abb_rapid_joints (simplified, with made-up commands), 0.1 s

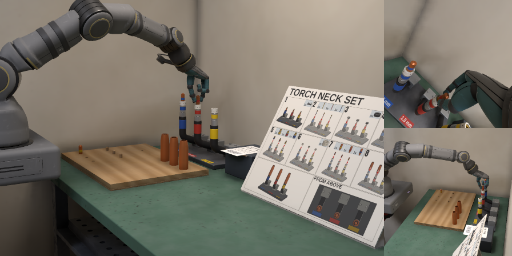R joints 17 52 46 66 122 -39 -142, 678 99 196, 5 4 -100, 100 3 5, 5, tips 14 26 105, 13 50 105, 6 38 58. Torso joints 570. Base. Camera -169 -1265 396, 51 84 -18, 86 -52 1
MoveAbsJ [16.9,52.5,45.9,66.2,121.9,-39.2,-142.2], v10, fine, tool0;
g_MoveTo 5.4;
Set_thumb [13.6,25.9,104.5];
Set_index [13.3,50.0,105.3];
Set_middle [5.6,37.8,57.9];
Set_torso [570.4];
Set_base [0.0,0.0,0.0];

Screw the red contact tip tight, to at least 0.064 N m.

g_MoveTo 9.2;
Set_thumb [8.0,24.4,104.5];
Set_index [18.8,51.5,105.4];
Set_middle [5.6,37.7,57.1];
